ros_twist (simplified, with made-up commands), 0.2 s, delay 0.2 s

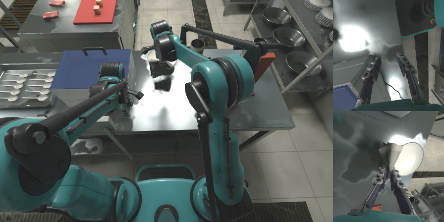R 693 2 144, 31 -1 -95, 95 -4 31, 11. L 420 169 121, 0 1 -100, -100 6 0, 47. Camera 47 -1 798, 47 -1 -88, -3 -100 0

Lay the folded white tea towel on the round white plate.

right_twist: {linear: {x: 0.234, y: -0.007, z: -0.017}, angular: {x: -0.02, y: -0.29, z: 0.00}}
right_gripper: {position: 0.006}
left_twist: {linear: {x: 0.000, y: 0.000, z: 0.000}, angular: {x: 0.00, y: 0.00, z: 0.00}}
left_gripper: {position: 0.047}
